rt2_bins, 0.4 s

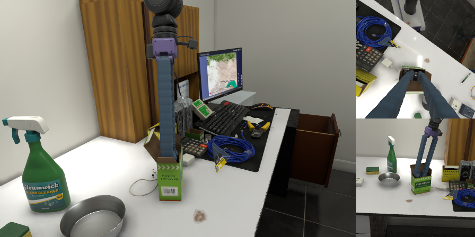R 848 -270 131, 7 22 -97, 35 91 23, 15. Camera 980 312 449, -26 -90 -34, -96 28 -3

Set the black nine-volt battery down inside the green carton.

0 130 132 115 128 128 128 254
